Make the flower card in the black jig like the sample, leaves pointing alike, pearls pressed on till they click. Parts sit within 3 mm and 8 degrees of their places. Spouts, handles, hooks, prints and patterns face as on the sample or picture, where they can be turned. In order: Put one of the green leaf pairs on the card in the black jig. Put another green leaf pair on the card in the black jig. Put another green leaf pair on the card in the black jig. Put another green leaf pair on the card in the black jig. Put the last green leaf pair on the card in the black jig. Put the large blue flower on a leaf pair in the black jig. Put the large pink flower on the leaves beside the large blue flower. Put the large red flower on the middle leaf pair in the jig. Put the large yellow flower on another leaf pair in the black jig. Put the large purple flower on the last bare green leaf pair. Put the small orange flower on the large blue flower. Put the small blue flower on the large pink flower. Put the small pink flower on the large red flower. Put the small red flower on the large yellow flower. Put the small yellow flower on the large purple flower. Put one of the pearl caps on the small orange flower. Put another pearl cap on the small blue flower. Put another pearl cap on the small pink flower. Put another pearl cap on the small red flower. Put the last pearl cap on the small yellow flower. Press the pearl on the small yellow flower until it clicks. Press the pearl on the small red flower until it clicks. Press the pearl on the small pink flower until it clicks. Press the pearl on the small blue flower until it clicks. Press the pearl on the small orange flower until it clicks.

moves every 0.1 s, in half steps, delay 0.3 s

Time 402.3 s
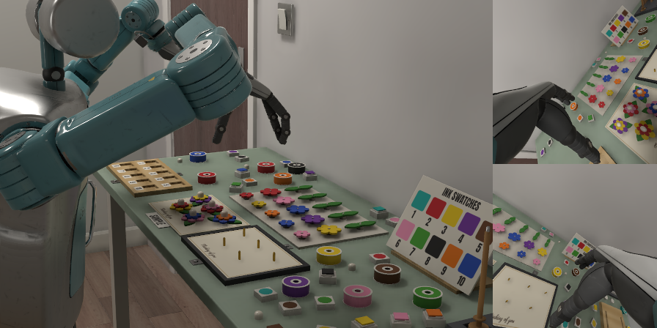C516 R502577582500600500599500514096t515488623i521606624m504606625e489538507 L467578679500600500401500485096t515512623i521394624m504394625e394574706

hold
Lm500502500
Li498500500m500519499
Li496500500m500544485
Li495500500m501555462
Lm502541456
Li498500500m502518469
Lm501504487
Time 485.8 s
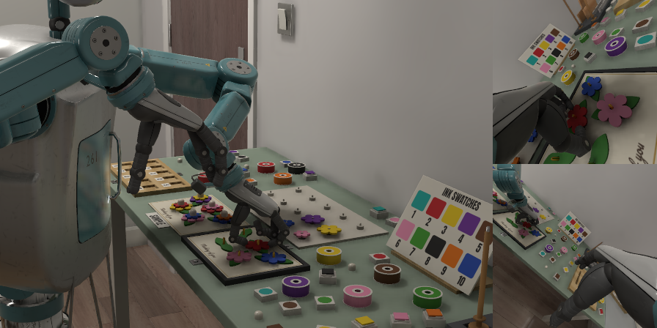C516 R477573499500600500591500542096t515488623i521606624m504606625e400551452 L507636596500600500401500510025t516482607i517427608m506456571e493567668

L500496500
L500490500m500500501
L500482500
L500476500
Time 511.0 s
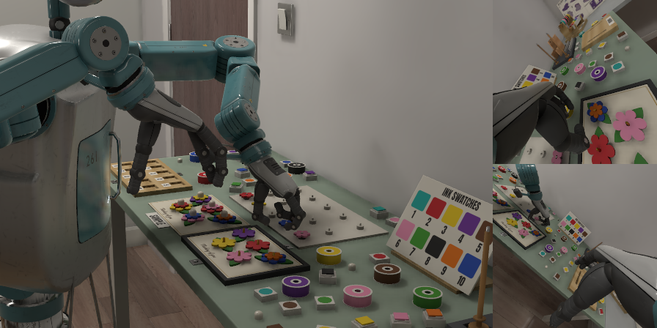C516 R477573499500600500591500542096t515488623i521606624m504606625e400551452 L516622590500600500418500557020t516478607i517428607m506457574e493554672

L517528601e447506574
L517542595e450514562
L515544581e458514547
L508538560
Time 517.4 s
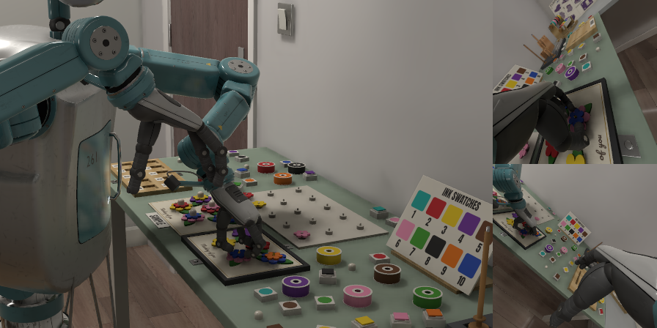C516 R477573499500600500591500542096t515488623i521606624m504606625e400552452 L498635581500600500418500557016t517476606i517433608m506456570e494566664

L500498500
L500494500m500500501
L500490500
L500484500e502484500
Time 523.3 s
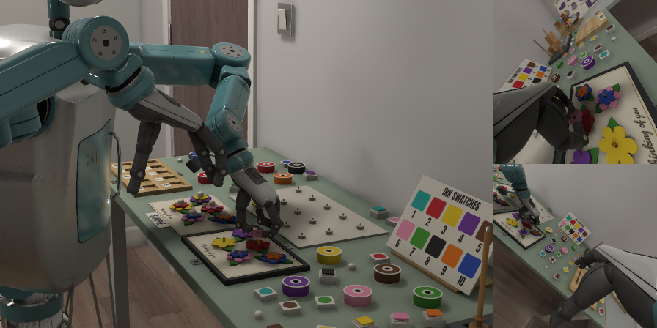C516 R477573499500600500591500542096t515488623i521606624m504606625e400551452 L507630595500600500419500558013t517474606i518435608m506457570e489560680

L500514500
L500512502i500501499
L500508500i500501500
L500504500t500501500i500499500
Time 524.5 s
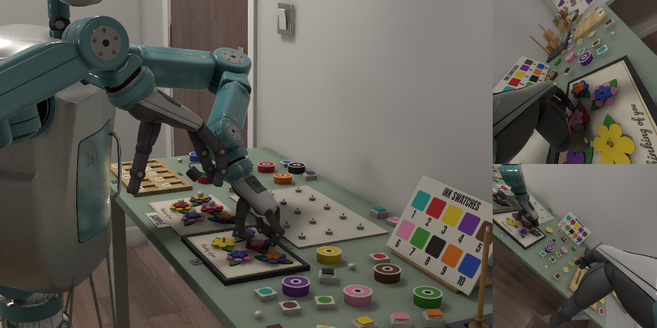C516 R477573499500600500591500542096t515488623i521606624m504606625e400551452 L507635595500600500418500557020t516478606i517430608m506457571e489563679

L500496500
L500490500
L500484500
L500476506
L499460520
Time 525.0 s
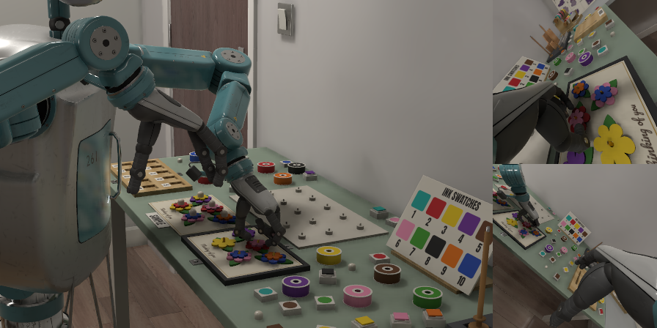C516 R477573499500600500591500542096t515488623i521606624m504606625e400551452 L507634595500600500418500557020t517478606i517428608m506457574e489562679

L497452542e478462545
L494456566e462462569
L491468586500500500500e443472584
L493482596e429482590
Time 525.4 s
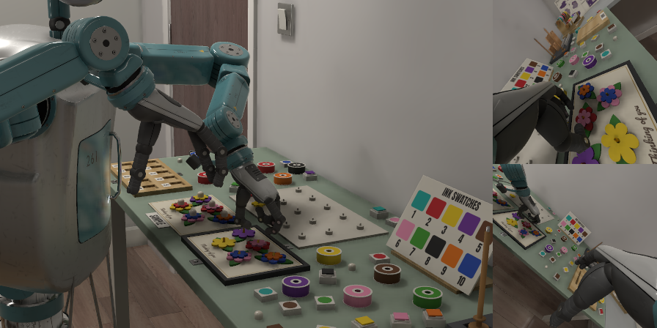C516 R477573499500600500591500542096t515488623i521606624m504606625e400551452 L507627598500600500418500557020t517478606i517428608m506457574e488559682

L492494602e417488587
L492498602
L490500602
L490502602
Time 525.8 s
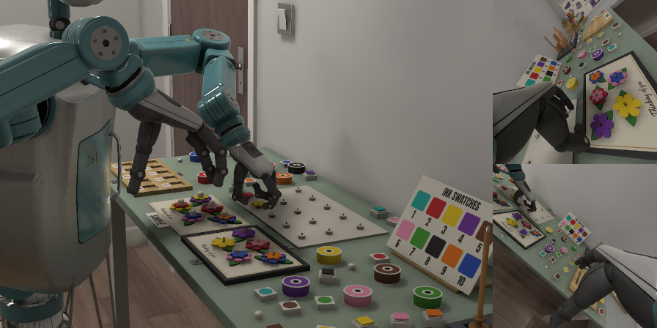C516 R477573499500600500591500542096t515488623i521606624m504606625e400551452 L505622616500600500418500557020t517478606i517428608m506457574e477553698

L490502602
L492500602500500500500
L492504602
L492514602
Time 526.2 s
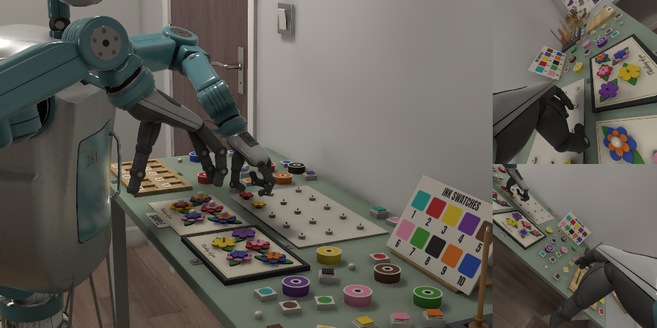C516 R477573499500600500591500542096t515488623i521606624m504606625e400551452 L503622637500600500418500558020t517478606i517428608m506457574e456553714

L493526600
L493538596
L493540582e450512500
L496534560
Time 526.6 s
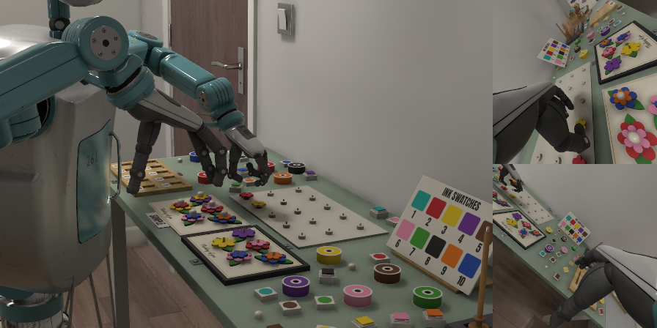C516 R477573499500600500591500542096t515488623i521606624m504606625e400551452 L501624659500600499418501557020t517478606i517428608m506457574e434556721

L499522536
hold
hold
L500500500
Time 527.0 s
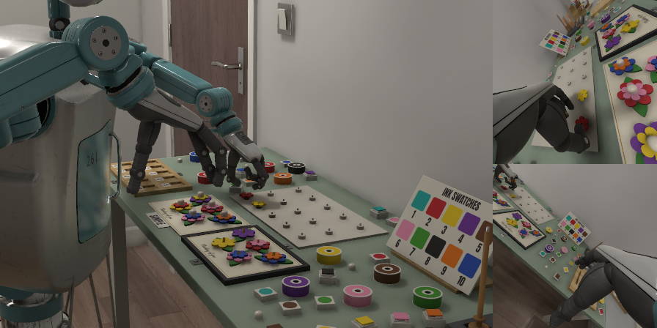C516 R477573500500600500591500542096t515488623i521606624m504606625e400551452 L500631674500600500418501557020t517478606i517428608m506457574e423558722

hold
L500502500
L500508500500502500500
L500516500
L502520500
L502520498
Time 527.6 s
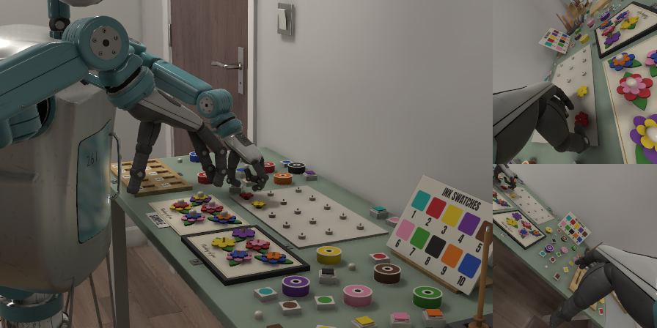C516 R477573499500600500591500542096t515488623i521606624m504606625e400551452 L500632675500600500418500558020t517478606i517428608m506457574e422558722

L500514500
L500508500
L500504500
hold
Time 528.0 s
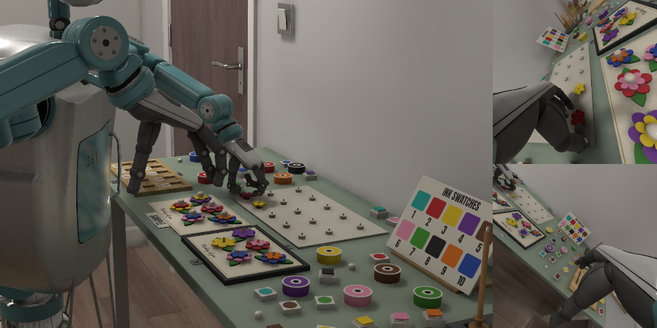C516 R477573499500600500591500542096t515488623i521606624m504606625e400551452 L500635675500600500419500558020t517478606i517428608m506457574e425558722

hold
Lt500498500i500503499
Lt501495500i501505500
Li501505500
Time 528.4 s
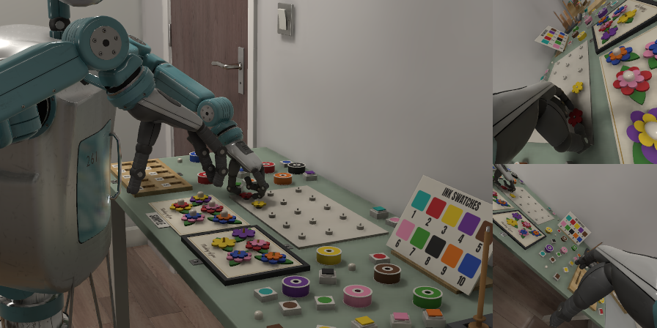C516 R477573499500600500591500542096t515488623i521606624m504606625e400551452 L500637675500600500419500558020t517478606i517428608m506457574e425558722

Lt500497500i500505500
Lt500498500i500505500
Lt499502500i500501500
Li500500499m500500499
Lt500499499i500502499m500500498
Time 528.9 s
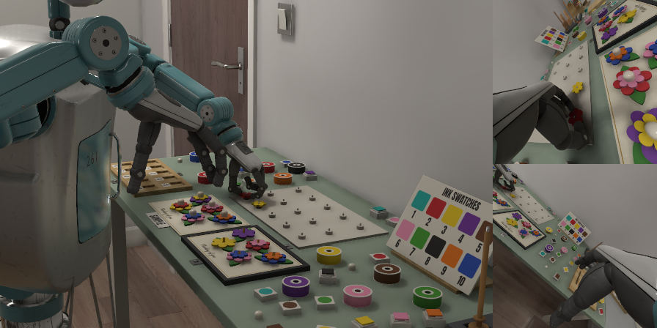C516 R477573499500600500591500542096t515488623i521606624m504606625e400551452 L500637675500600500419500558014t517474606i517433608m506457574e425558722

L500498500m500500497
L500494500
L500492500t500499500
L500488500
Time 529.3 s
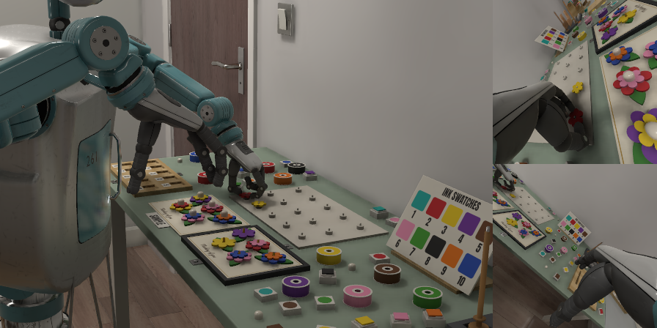C516 R477573499500600500591500542096t515488623i521606624m504606625e400551452 L500637675500600500419500558015t517475606i517434607m506457573e425558722

L498482498
L496464486500510500500
L495446468500520500500
L492446440500530500500
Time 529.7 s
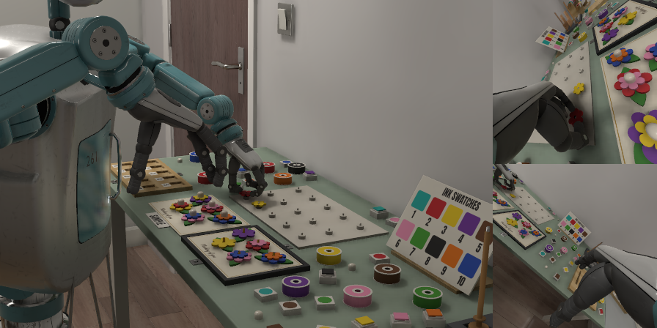C516 R477573499500600500591500542096t515488623i521606624m504606625e400551452 L500635675500600500419500558013t517474606i517435608m506457571e424558722

L489456414500536502500
L486472395500538502500
L484486387500540500500
L484496385500540500500
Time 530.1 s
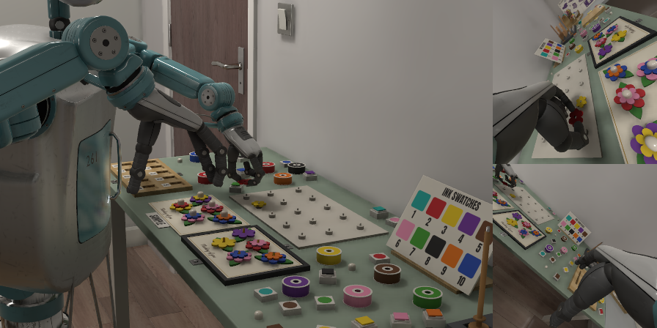C516 R477573499500600500591500542096t515488623i521606624m504606625e400551452 L499626668501600500427500568013t517474606i517435608m506457571e424557722

L484500385498540500500
L484500387498540500500
L484500387500540500500e612488448
L484508385500540500500
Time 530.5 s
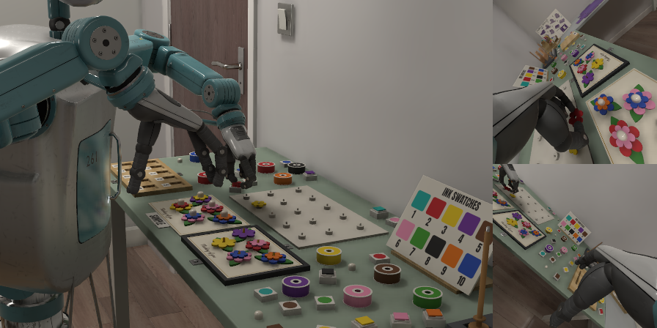C516 R477573499500600500591500542096t515488623i521606624m504606625e400551452 L496622645500600501449500586013t517474606i517435608m506457571e441555720

L486516387498540500500
L486528391498540500500
L485534399500538500500
L487532419498534500500e565514422
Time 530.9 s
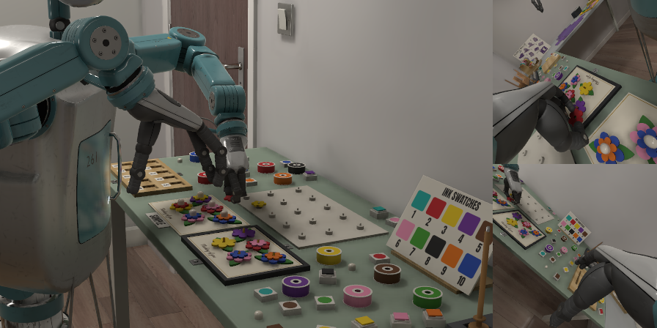C516 R477573499500600500591500542096t515488623i521606624m504606625e400552452 L493622622500600501476499597013t517474606i517435608m506457571e464553709

L492524446498526500500
L495514474498516500500
hold
hold
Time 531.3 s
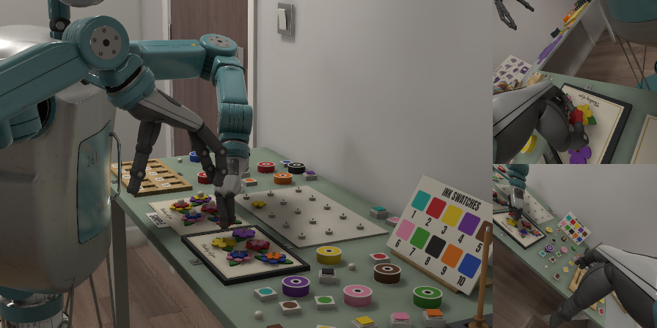C516 R477573499500600500591500542096t515488623i521606624m504606625e400552452 L490629601500600500503500600013t517474606i517435608m506457571e483556691

hold
hold
hold
L502500502
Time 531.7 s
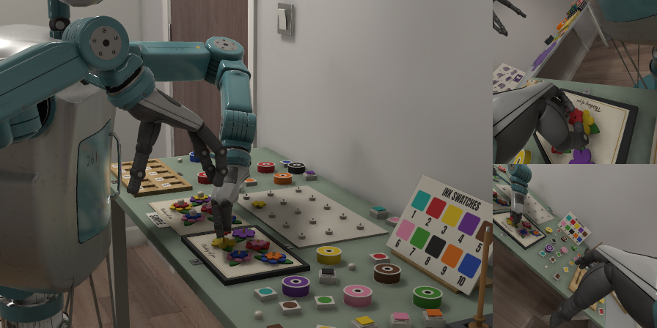C516 R477573500500600500591500542096t515488623i521606624m504606625e400551452 L490630597500600500510500599013t517474606i517435608m506457571e485557688

hold
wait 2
L502506500502498500500
L502510500
L500514500
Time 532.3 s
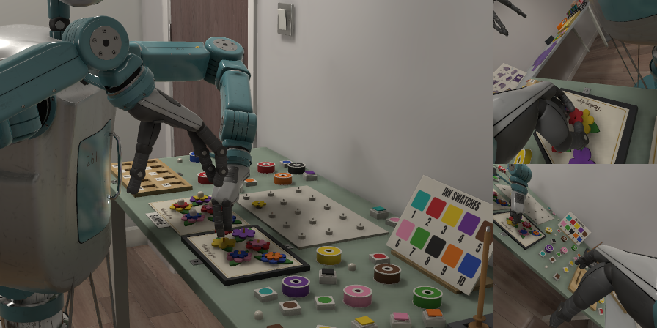C516 R477573499500600500591500542096t515488623i521606624m504606625e400551452 L490630598500600499510501599013t517474606i517435608m506457571e485557688

L500514500
L500514500
L500512500
L500508500i500501500
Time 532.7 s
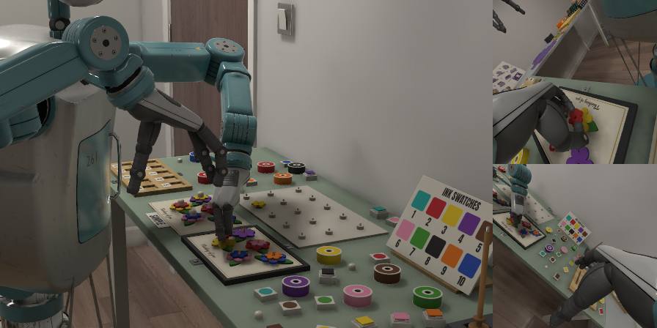C516 R477573499500600500591500542096t515488623i521606624m504606625e400551452 L490633598500600500509500600013t517474606i517435608m506457571e485558687

L500504500t500501500i500499500
Lt500502500i500498500
Lt500503500i500498500
Lt500503500i500497500
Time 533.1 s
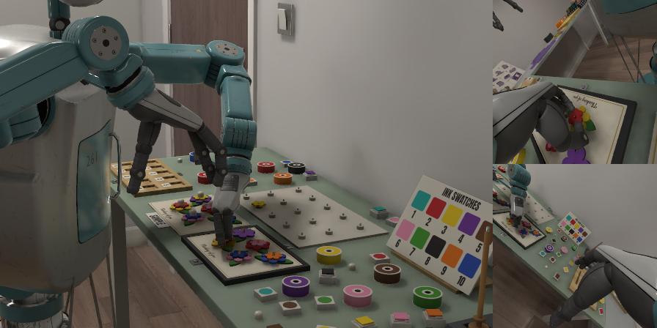C516 R477573499500600500591500542096t515488623i521606624m504606625e400551452 L490635598500600500509500600013t517474606i517435608m506457571e485559687

Lt499503500i499495500m500500502
hold
Lt500501500m500500503
hold
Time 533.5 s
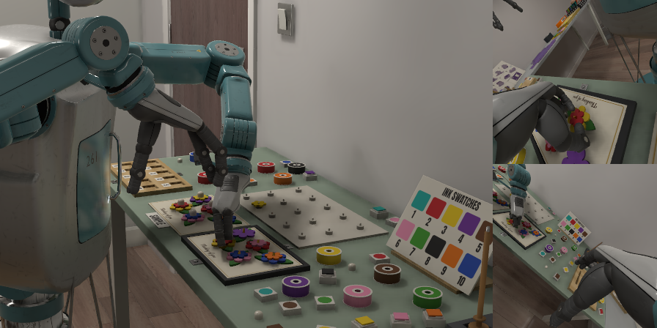C516 R477573499500600500591500542096t515488623i521606624m504606625e400551452 L490635598500600500509500600018t517477606i517432608m506457571e485559687

hold
L500494500
L500488500
L500484500
L502474508500494500500
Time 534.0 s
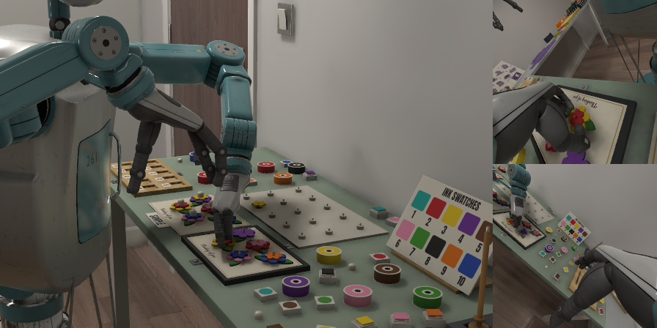C516 R477573499500600500591500542096t515488623i521606624m504606625e400551452 L490635598500600500509500600021t517479606i517428608m506457574e485559687

L505456520500484498500
L513450542500474498500
L518458563500466500500e450472564
L521472579500460502500
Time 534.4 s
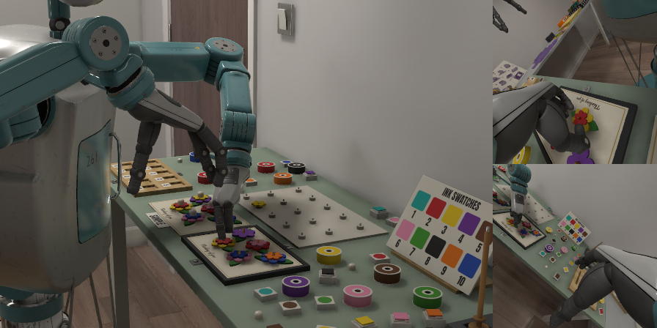C516 R477573499500600500591500542096t515488623i521606624m504606625e400551452 L490630599500600500506500600021t517479606i517428608m506457574e485558688

L525484587500460500500
L527494591500460500500
L525500591500460500500
L525500589500460500500
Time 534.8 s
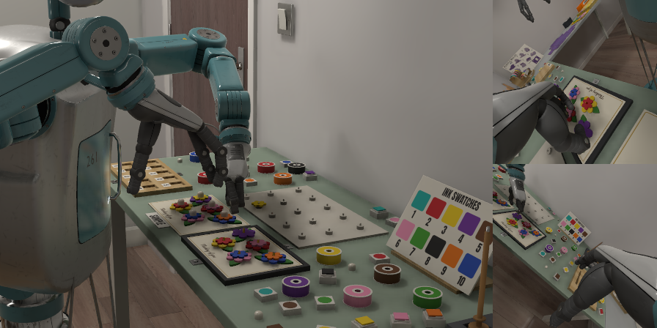C516 R477573499500600500591500542096t515488623i521606624m504606625e400552452 L494622612500600500481500598021t517479606i517428608m506457574e475553701

L525500589500462500500
L527506589500462500500
L527516591502460500500
L525528589502460500500
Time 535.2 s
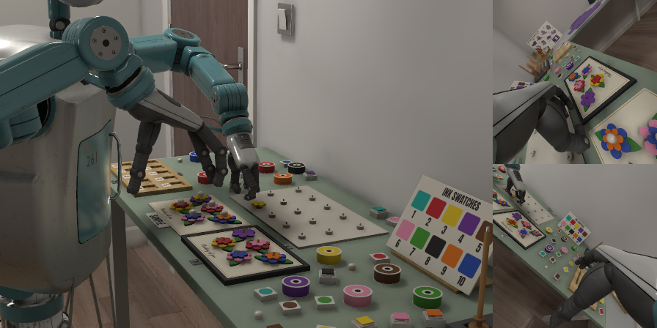C516 R477573499500600500591500542096t515488623i521606624m504606625e400552452 L499622631500600500454501589021t517479606i517428608m506457574e458554713

L523538583500460500500
L520540567500464500500
L514532549500472500500
L509518528502482500500
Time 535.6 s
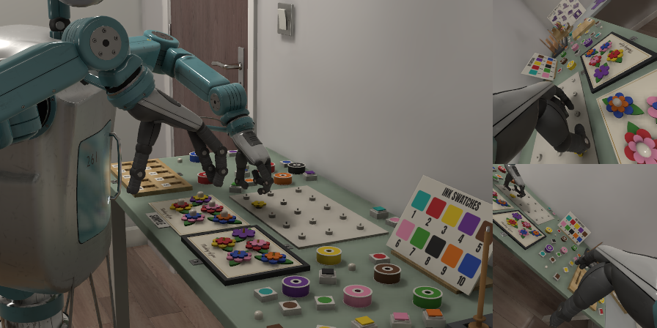C516 R477573499500600500591500542096t515488623i521606624m504606625e400552452 L505626650500600500430500572021t517479606i517428608m506457574e444556719

L504508510502492498500
hold
L498500498500500500500
hold
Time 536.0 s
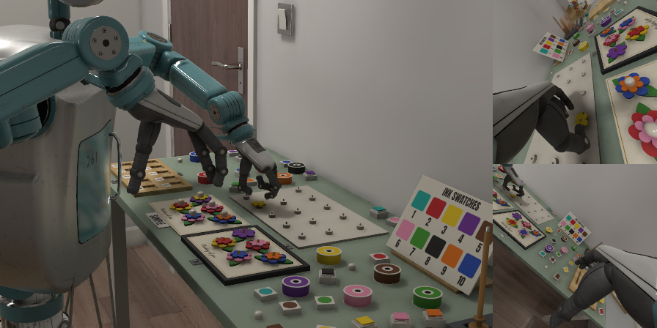C516 R477573499500600500591500542096t515488623i521606624m504606625e400552452 L507631659500600500419500558021t517479606i517428608m506457574e439557720

L500500500
L502502500
L502510500
L500518498
L500520498
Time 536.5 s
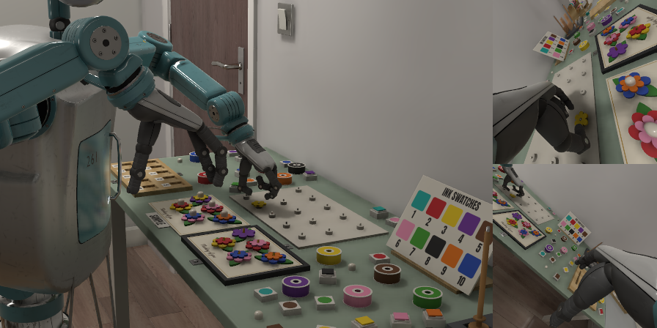C516 R477573499500600500591500542096t515488623i521606624m504606625e400552452 L507632659500600500418500558021t517479606i517428608m506457574e439557720

L500518500
L500514500
L500510500
hold
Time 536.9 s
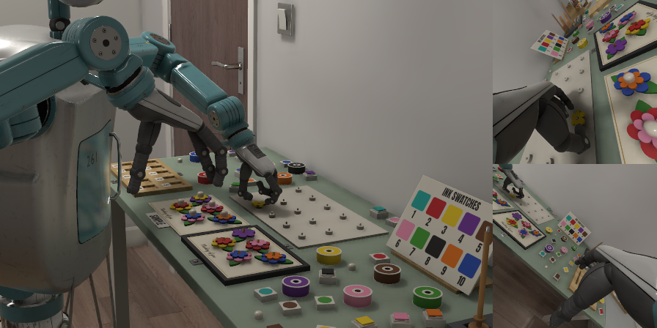C516 R477573499500600500591500542096t515488623i521606624m504606625e400552452 L508635659500600500418500558021t517479606i517428608m506457574e441557720

hold
Lt500499500i500501500
Lt501495500i501505500
hold
Lt500496500i500505500
Lt500498500i501505500
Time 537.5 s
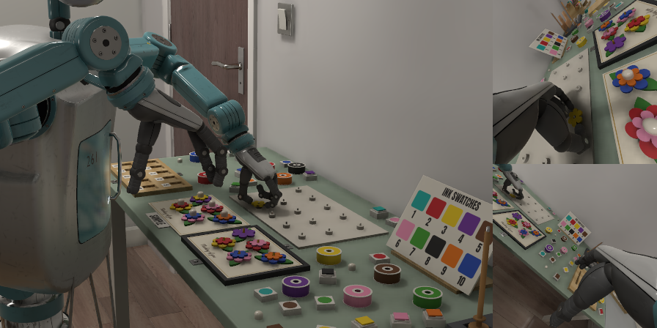C516 R477573499500600500591500542096t515488623i521606624m504606625e400552452 L507637659500600500418500558021t517478606i517428608m506457574e442558719

Lt499500500i501505500
Lt499502499i500501499m500500499
Lt500501499m500500498
L500498500t501497499i500502499m500500497
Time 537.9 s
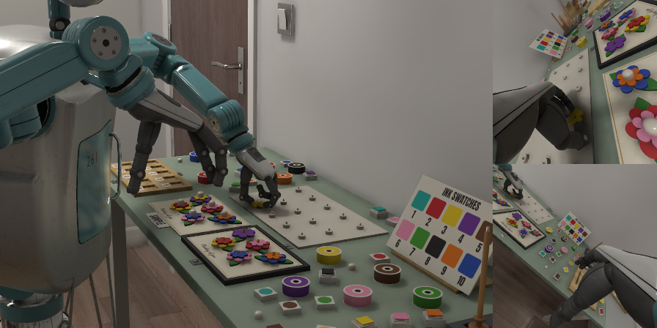C516 R477573499500600500591500542096t515488623i521606624m504606625e400552452 L508637659500600500418500558014t517474607i517434608m506457574e442558719

L500496500t501497500
L500492500t500498500
L500490500m500500499
L500484500
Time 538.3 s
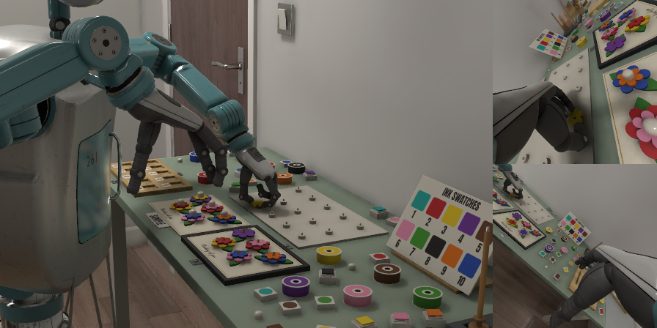C516 R477573499500600500591500542096t515488623i521606624m504606625e400552452 L508636659500600500418500558014t517475606i517435608m506457572e442558719

L498470492
L495450478
L492444454
L488452428500500502500e540488489
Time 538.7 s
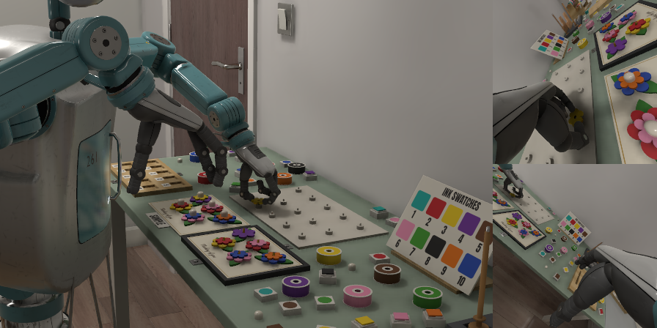C516 R477573499500600500591500542096t515488623i521606624m504606625e400552452 L508634659501600500419500558013t517474607i517435608m506457571e441557720

L487468410e565486480
L485482403
L481500399
L482512397
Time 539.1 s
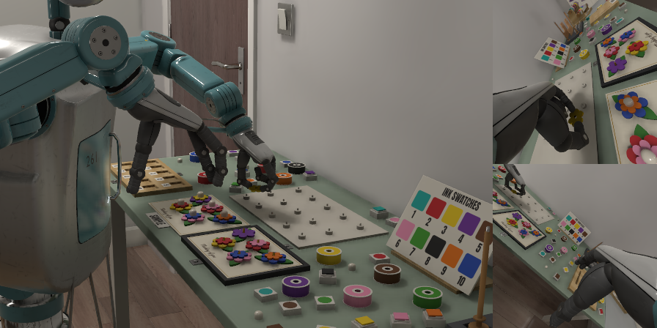C516 R477573500500600500591500542096t515488623i521606624m504606625e400551452 L506624650500600500418500558013t517474607i517435608m506457570e443556719

L483524399
L485534405e591526427
L489534424
L490528446
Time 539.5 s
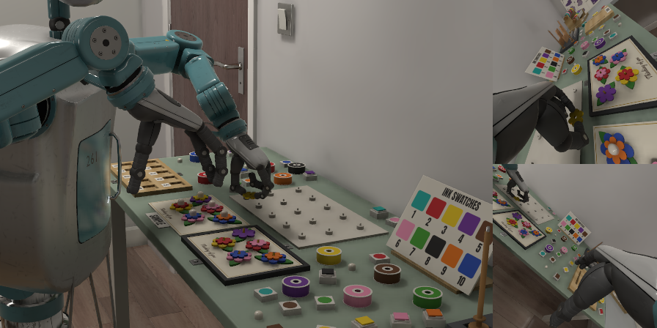C516 R477573500500600500591500542096t515488623i521606624m504606625e400551452 L503623629500600501419500558013t517474606i517435608m506457570e462556711

L493516470
hold
L500502498
hold
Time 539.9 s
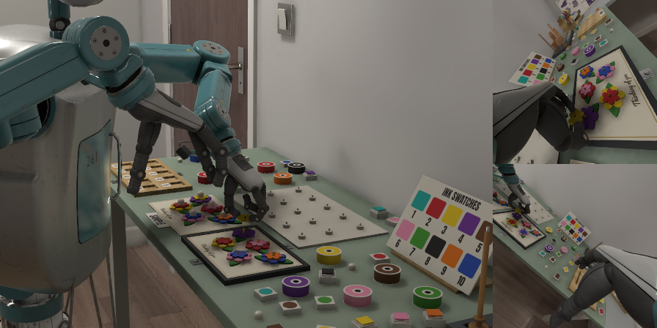C516 R477573499500600500591500542096t515488623i521606624m504606625e400551452 L500629613500600500418499558013t517474606i517435608m506457570e477561698

hold
L500506502500498500500
L500510502
L500514502500498500500
L500514500
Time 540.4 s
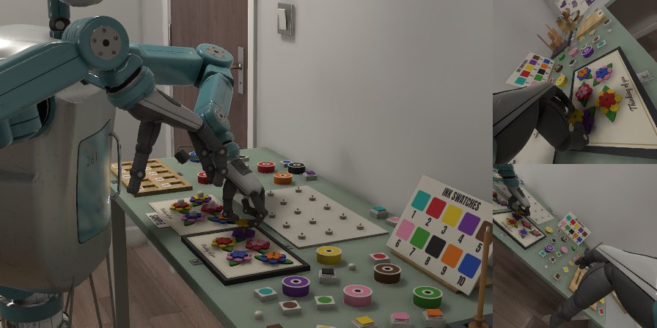C516 R477573499500600500591500542096t515488623i521606624m504606625e400551452 L500630611500600500418500558013t517474606i517435608m506457570e478562696

L500514500
L500512500
L500508500i500501500
L500504500t500501500i500499500
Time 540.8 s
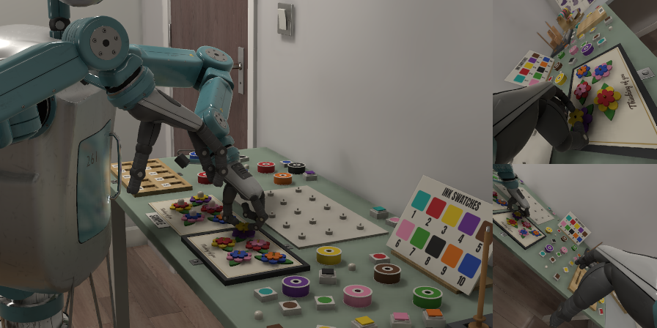C516 R477573499500600500591500542096t515488623i521606624m504606625e400551452 L500633611500600500418500557013t517474606i517435608m506457570e478564696

L500502500t500502500i500498500
Lt500503500i500498500
Lt499504500i499496500
Li499494500m500500502
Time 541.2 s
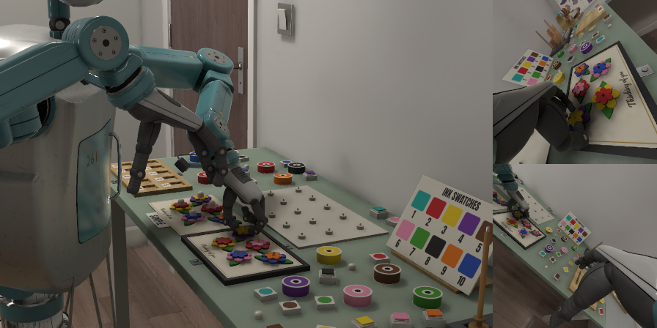C516 R477573499500600500591500542096t515488623i521606624m504606625e400551452 L500635611500600500418500557013t517474606i517435608m506457570e478565696

Lm500500503
Li500497499m500500503
L500498500
L500494500
